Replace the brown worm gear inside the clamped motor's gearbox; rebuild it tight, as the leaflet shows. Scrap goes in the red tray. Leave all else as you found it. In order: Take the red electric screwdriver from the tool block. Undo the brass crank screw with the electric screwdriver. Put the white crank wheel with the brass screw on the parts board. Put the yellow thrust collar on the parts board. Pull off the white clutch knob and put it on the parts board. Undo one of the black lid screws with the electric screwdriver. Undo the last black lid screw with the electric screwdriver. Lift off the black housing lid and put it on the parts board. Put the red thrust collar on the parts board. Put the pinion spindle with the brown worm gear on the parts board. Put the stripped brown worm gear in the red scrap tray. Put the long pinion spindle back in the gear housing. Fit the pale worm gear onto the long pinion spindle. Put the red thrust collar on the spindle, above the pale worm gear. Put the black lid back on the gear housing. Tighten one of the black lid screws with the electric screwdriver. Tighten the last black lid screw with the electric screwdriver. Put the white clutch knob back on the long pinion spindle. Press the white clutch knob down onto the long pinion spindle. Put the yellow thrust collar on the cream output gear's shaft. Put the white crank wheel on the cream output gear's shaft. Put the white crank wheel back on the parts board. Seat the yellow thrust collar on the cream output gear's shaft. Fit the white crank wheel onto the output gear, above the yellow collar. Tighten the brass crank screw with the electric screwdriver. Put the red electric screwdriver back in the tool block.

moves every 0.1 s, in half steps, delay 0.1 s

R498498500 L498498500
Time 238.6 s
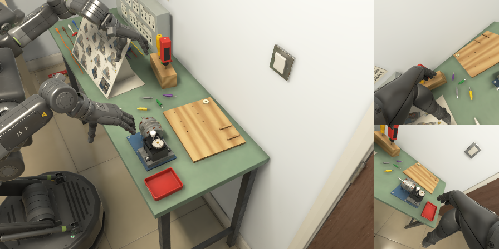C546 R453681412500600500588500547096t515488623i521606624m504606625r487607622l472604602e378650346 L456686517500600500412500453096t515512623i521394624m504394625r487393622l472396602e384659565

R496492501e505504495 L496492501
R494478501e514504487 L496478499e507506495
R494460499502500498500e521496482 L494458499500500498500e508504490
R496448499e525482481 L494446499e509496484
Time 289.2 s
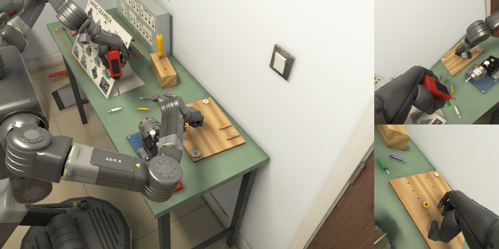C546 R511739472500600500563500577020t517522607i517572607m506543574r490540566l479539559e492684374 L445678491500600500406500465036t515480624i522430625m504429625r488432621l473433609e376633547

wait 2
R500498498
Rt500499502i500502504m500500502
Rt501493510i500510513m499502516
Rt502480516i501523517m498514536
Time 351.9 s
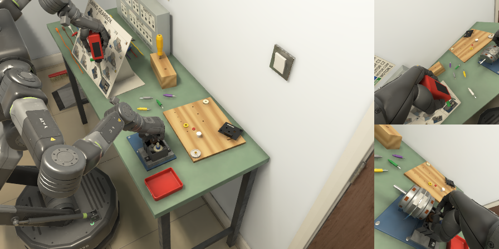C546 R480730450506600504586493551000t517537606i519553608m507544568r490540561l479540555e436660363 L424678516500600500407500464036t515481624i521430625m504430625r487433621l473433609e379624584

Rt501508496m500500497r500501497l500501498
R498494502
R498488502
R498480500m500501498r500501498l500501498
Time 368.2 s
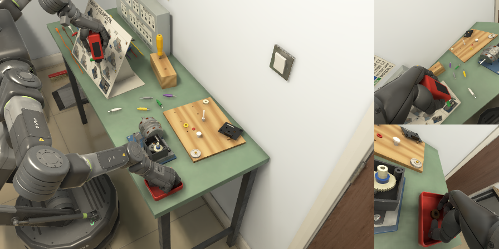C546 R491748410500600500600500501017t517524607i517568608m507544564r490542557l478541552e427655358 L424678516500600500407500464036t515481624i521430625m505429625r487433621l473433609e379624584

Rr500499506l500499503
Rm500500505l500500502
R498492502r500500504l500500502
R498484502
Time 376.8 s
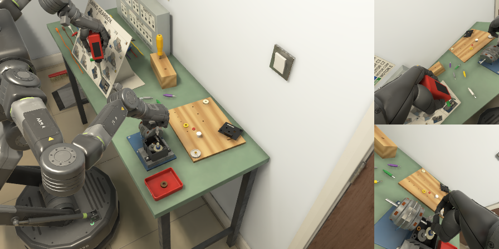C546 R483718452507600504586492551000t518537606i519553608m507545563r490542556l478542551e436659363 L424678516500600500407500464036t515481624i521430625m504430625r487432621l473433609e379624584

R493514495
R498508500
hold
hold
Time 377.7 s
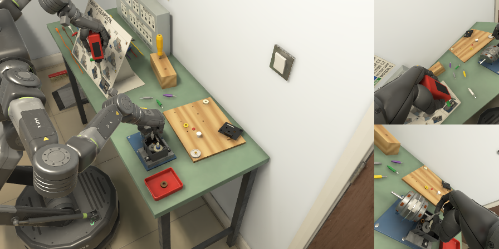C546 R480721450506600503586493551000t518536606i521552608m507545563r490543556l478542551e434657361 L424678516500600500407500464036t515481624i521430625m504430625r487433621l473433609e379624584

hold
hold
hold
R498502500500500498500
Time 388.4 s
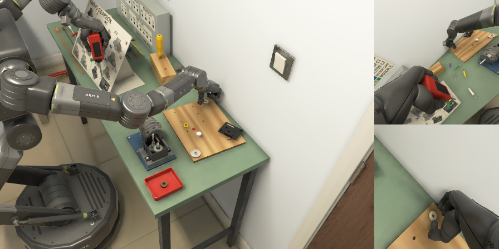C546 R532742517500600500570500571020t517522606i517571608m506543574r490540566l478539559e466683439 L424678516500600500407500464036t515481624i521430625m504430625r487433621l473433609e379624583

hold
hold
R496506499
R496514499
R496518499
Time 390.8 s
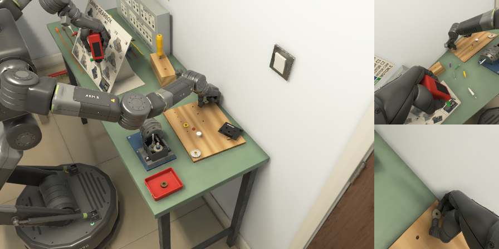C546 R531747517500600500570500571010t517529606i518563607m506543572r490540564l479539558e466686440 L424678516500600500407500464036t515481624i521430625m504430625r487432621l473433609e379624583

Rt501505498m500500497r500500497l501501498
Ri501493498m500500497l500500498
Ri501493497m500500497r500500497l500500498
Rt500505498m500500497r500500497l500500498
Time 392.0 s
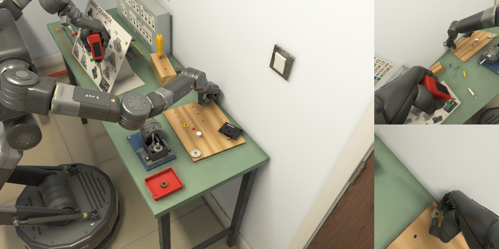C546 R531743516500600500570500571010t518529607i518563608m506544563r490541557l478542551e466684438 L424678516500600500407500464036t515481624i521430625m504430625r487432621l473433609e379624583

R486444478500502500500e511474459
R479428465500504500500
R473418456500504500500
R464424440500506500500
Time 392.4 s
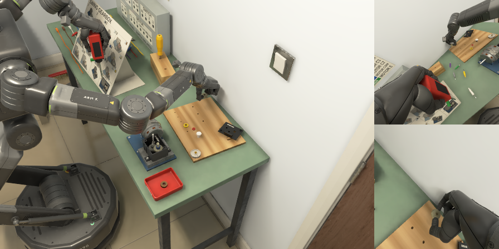C546 R528732511500600500571500570010t517529607i518563608m506545563r490542556l478542551e468680430 L424678516500600500407500464036t515481624i521430625m504430625r487432621l473433609e379624583

R457434425498506502500
R451460412498508502500
R448478406500508502500
R443494401500508502500e468486394
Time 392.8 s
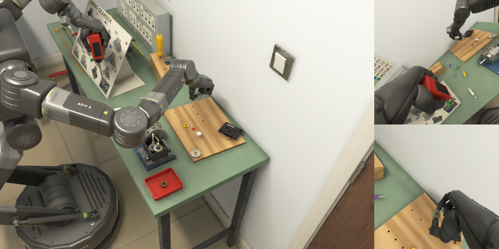C546 R521721496501600500575500567010t517529607i518563608m506545563r490542556l478542551e467675412 L424678516500600500407500464036t515481624i521430625m504430625r487433621l473433609e379624583

R443496401500508502500e462480395
R443500401498508502500
R443500401498508502500
R439498406498508500500
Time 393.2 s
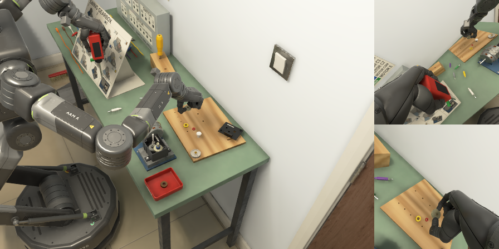C546 R510721476500600500578500562010t517529607i518563608m506545563r490542556l478542551e460672391 L424678516500600500407500464036t515481624i521430625m504430625r487433621l473433609e379625584

R434498409500508500500
R425498414500508502500
R420498421500508502500
R418498434498508502500
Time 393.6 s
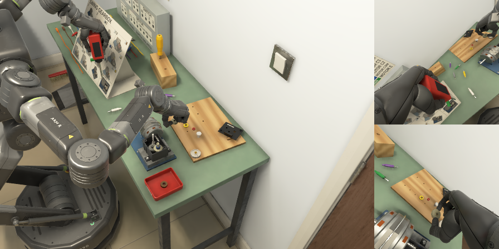C546 R497720458500600500582499558010t517529607i518563608m506545563r490542556l478542551e448667374 L424678516500600500407500464036t515481624i521430625m504430625r487433621l473433609e379625584

R425500445498508500500
R440504460500508500500
R456510474500508502500
R477512486
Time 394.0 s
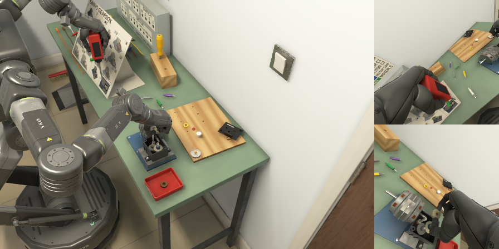C546 R484721448501600500585499553010t517529607i518563608m506545563r490542556l478542551e436659363 L424678516500600500407500464036t515481624i521430625m504430625r487432621l473433609e379625584

R491512496
hold
R500502502
hold
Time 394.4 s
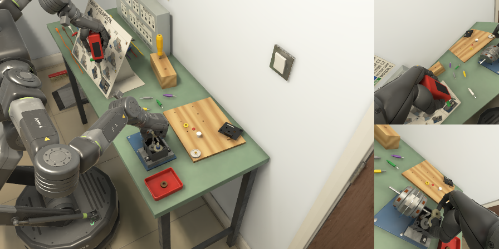C546 R482723447500600500586500552010t517529607i518563608m506545563r490542556l478542551e434658362 L424678516500600500407500464036t515481624i521430625m504430625r487433621l473433609e379625584

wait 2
R498498502
hold
R495500505500502498500
R493500507
R492500510
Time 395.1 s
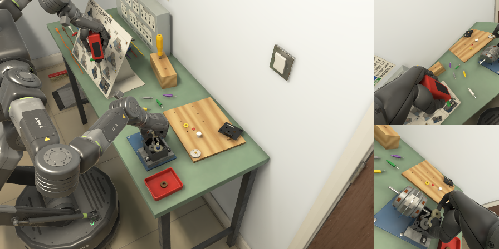C546 R482723447500600500586500551010t517529607i518563608m506545563r490542556l478542551e434658362 L424678516500600500407500464036t515481624i521430625m504430625r487432621l473433609e379625584

R492500510
R492502510
R492502510
R495502507
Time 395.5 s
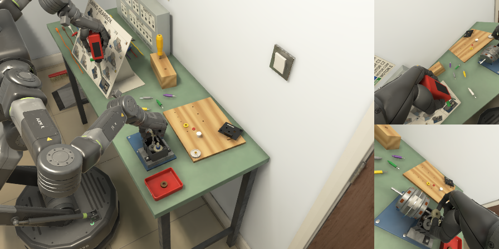C546 R480724449500600500586500551010t517529607i518563608m506545563r490542556l478542551e435659362 L424678516500600500407500464036t515481624i521430625m504430625r487432621l473433609e379625584

hold
R498502500
R498502500
R498502500
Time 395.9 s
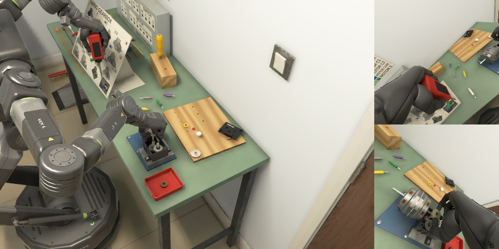C546 R480725449500600500586500551010t517529607i518563608m506545563r490542556l478542551e436659363 L424678516500600500407500464036t515481624i521430625m504430625r487433621l473433609e379625584

R498502502
R498504502
R498504502
R498506500
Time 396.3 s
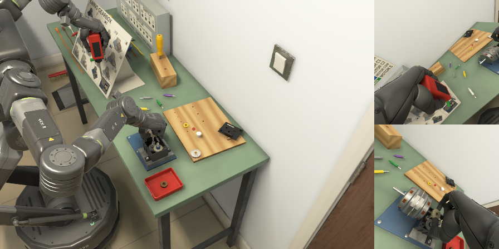C546 R480726449500600500586500551010t517529607i518563608m506545563r490542556l478542551e436660363 L424678516500600500407500464036t515481624i521430625m504430625r487432621l473433609e379625584

R498508500
R500510500
R500510502
R500508502
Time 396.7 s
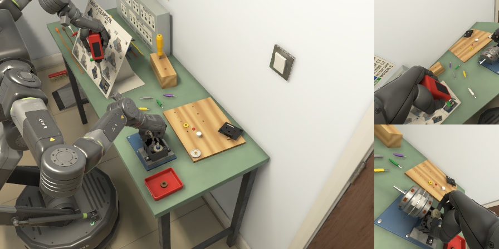C546 R480728449500600500586500551010t517529607i518563608m506545563r490542556l478542551e436660363 L424678516500600500407500464036t515481624i521430625m504430625r487432621l473433609e379625584

R498508502
R498510500
R498510500
R498510500
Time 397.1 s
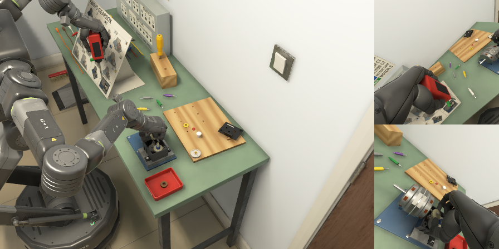C546 R480730449500600500586500551010t517529607i518563608m506545563r490542556l478542551e437661363 L424678516500600500407500464036t515481624i521430625m504430625r487432621l473433609e379625584

R498510502
R498510502
R498508502
R498504500
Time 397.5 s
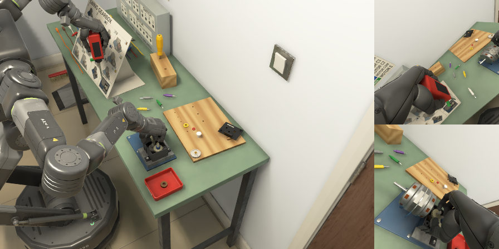C546 R480732449500600500586500551010t517529607i518563608m506545563r490542556l478542551e437661364 L424678516500600500407500464036t515481624i521430625m504430625r487433621l473433609e379625584

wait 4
R498498502
hold
R501500504
hold
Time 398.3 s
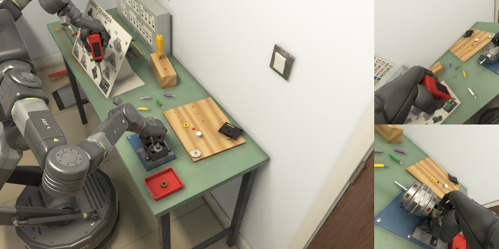C546 R480733449500600500586500551010t517529607i518563608m506545563r490542556l478542551e437662364 L424678516500600500407500464036t515481624i521430625m504430625r487432621l473433609e379625584

hold
R498498500
hold
hold
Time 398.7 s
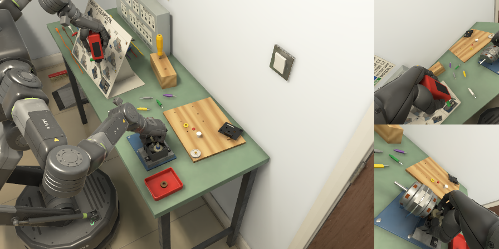C546 R480733449500600500586500551010t517529607i518563608m506545563r490542556l478542551e438662364 L424678516500600500407500464036t515481624i521430625m504430625r487432621l473433609e379625584

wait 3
Rt500503499i501495498r500501500
Rt500501500i500499500r500501500
Rt500499500i500501500r500499500
Rt500498500i500502500r500499500
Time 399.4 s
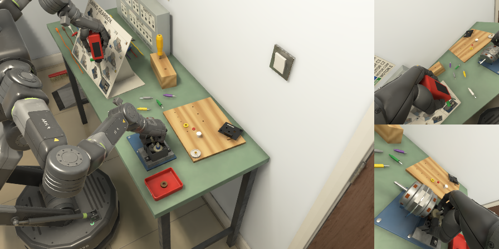C546 R480733449500600500586500551010t517529607i518563608m506545563r490543556l478542551e438662364 L424678516500600500407500464036t515481624i521430625m504430625r487433621l473433609e379625584

Rt500497500i500502500
Rt500498500
hold
Rt500501499
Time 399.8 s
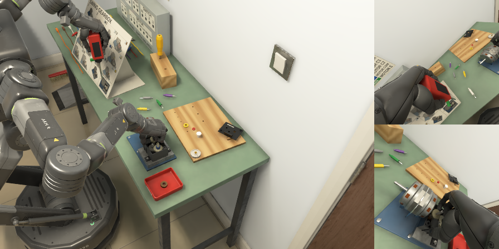C546 R480733449500600500586500551014t517526607i518565608m506545563r490542556l478542551e438662364 L424678516500600500407500464036t515481624i521430625m504430625r487432621l473433609e379625584

Ri500502500
hold
R498494502i499502500
R498484502
R498470502m500500502r500500501l500499501
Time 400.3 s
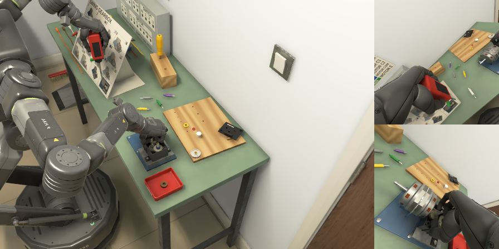C546 R480733449500600500586500551014t517527606i518566608m506545563r490542556l478542551e438662364 L424678516500600500407500464036t515481624i521430625m504430625r487433621l473433609e379625584

R498452500m500499505r500498503l500500503
R507442507i500499500m500498507r500499506l501498505
R531448525m500499507l500499503
R557464544m500500506r500500503
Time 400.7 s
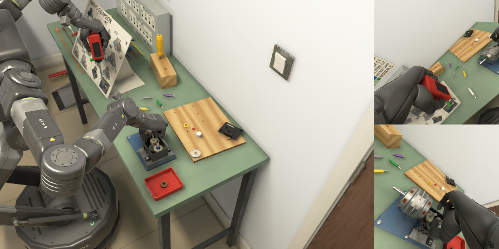C546 R480725450500600500586500551013t517527606i517567608m506544567r490540559l478541554e436660363 L424678516500600500407500464036t515481624i521430625m504430625r487432621l473433609e379625584

R578482559m500500504r500500502l501499503
R590494567m500500503r500500502
R594502568l501499503
R590512567r500500502l500500502
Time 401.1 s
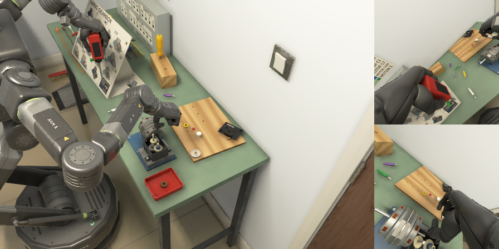C546 R494721460500600500586500551013t517527606i517566608m506543573r490540563l479539558e447667373 L424678516500600501407500464036t515481624i521430625m504430625r487432621l473433609e379625584

R585530561r500500502e551534576
R574552555
R559568542
R542574531
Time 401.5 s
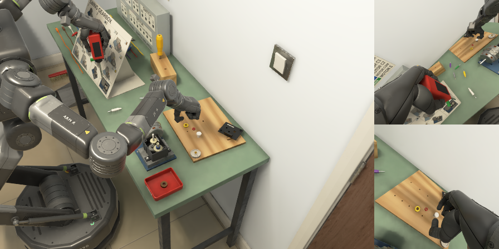C546 R511726472499600500586501551013t517527606i517566608m506543574r490540566l479539560e457675388 L424678516500600501407500464036t515481624i521430625m504430625r487432621l473433609e379624584

R526564518
R514552510
R505532503
R498518502
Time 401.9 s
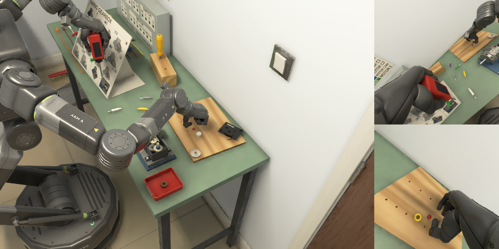C546 R518739477500600500586500551013t517527606i517566608m506543574r490540566l479539560e460681395 L424678516500600500407500464036t515481624i521430625m504430625r487432621l473433609e379624584

R498506500
hold
hold
hold
hold
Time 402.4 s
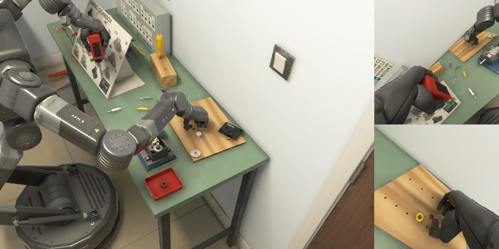C546 R518742477500600500586500551013t517527606i517566608m506543574r490540566l479539560e459682396 L424678516500600500407500464036t515481624i521430625m504430625r487432621l473433609e379624584

hold
R496496499
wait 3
R498506500
R496516499
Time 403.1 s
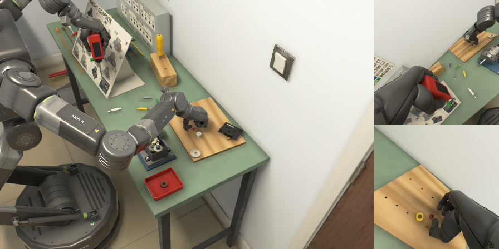C546 R518742477500600500586500551013t517527606i517566608m506543574r490540566l479539560e459682395 L424678516500600500407500464036t515481624i521430625m504430625r487432621l473433609e379624584

R494520499
R496518499
R496514501
R496508501
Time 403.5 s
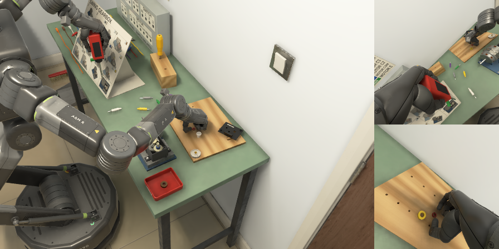C546 R518746476500600500586500551013t517527606i517566608m506543574r490540566l479539560e459684396 L424678516500600500407500464036t515481624i521430625m504430625r487432621l473433609e379624584

R496502501
R498500500
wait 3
Rt501505500i501495500
hold
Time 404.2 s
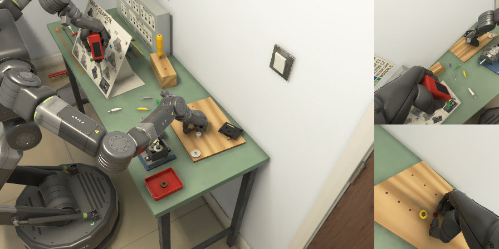C546 R518747476500600500586500551013t517527606i517566607m506543574r490540566l479539560e459684396 L424678516500600500407500464036t515481624i521430625m504430625r487432621l473433609e379624584

hold
Ri500496501
Rt500502500i500496501
Ri500496500
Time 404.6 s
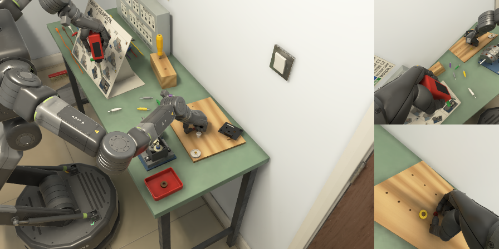C546 R518747476500600500586500551005t518532606i518561607m506543574r490540566l479539560e459684396 L424678516500600500407500464036t515481624i521430625m504430625r487432621l473433609e379624584

Rt500503500i501495500
Rt500503500i501495500
Rt500499500i500499500
Rt500502498i500498498m500500499r500500499l500500499
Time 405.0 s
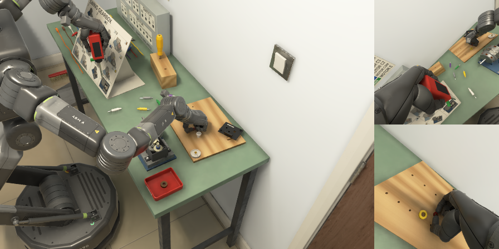C546 R518747477500600500586500551002t518534607i519557608m506543574r490540566l479539560e459684396 L424678516500600500407500464036t515481624i521430625m504430625r487433621l473433609e379624584

Rt500503498m500500497r500500497l501500497
Rt501504498i501497498
Rm500500497r500500497
Rm500500497r500500497l500500497
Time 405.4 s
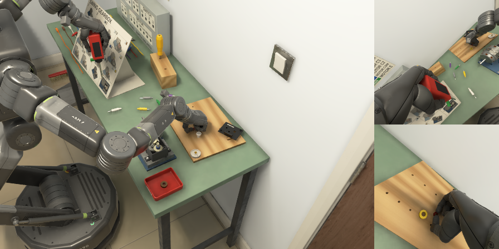C546 R518747476500600500586500551001t518534606i519557607m506543572r490540563l479539557e459684396 L424678516500600500407500464036t515481624i521430625m504430625r487432621l473433609e379624584

Rt500503499i500496499m500500497
Rm500500497r500500497
Rm500500497r500501497l500501498
R498496500
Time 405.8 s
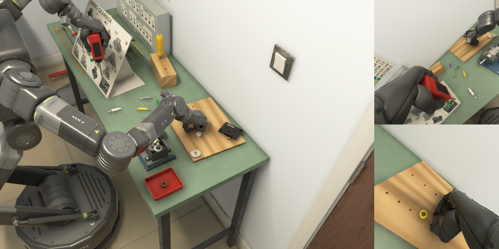C546 R518747476500600500586500551001t518534606i519557607m506543568r491540560l479539555e459684396 L424678516500600500407500464036t515481624i521430625m504430625r487432621l473433609e379624584

R498492500
R498488500m500501498r499501499l500501499
R498484500
R498480500
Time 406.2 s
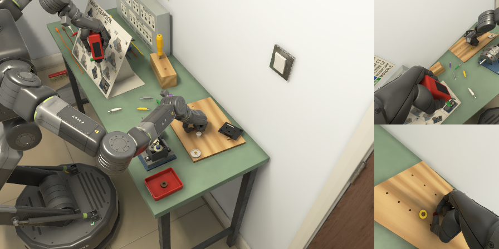C546 R518746476500600500586500551001t518534606i518557608m506544566r490541558l479540553e459684396 L424678516500600500407500464036t515481624i521430625m504430625r487432621l473433609e379624584

R496474499
R491468496
R484456489
R475442484
